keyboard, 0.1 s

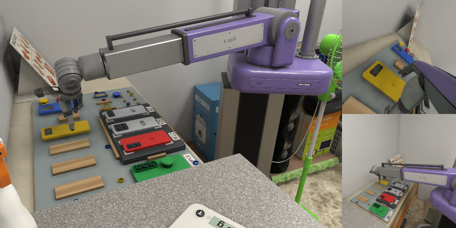R -345 455 853, 1 100 0, -42 1 91, 86, tips 15 -3 122, 24 97 121, 6 98 123, -9 31 79, -18 32 70. Base. Camera 526, 0 45 89, 100 0 0

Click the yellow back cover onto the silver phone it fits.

> a9 f5 w2
